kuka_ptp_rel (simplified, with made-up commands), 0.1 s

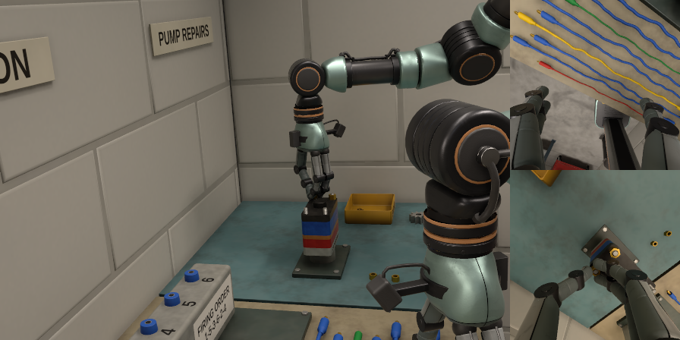R joints 16 34 72 32 -91 -120, 481 -487 140, 0 0 -100, -35 94 0, 0, tips 0 -12 145, 12 6 146, -12 6 145. L joints 24 0 77 0 -101 90, 545 236 163, 0 0 -100, 0 -100 0, 126, tips 0 75 145, 12 -74 147, -12 -74 147. Torso joints 897. Base. Camera 789 687 521, -15 -95 -26, -98 18 -8

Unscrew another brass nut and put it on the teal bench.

R: PTP_REL {A1 0.02, A2 0.01, A3 -0.06, A4 0.03, A5 0.03, A6 -12.14}
R: GRIP(0.0)
L: PTP_REL {A1 -0.02, A2 -0.02, A3 0.05, A4 -0.03, A5 -0.02, A6 0.00}
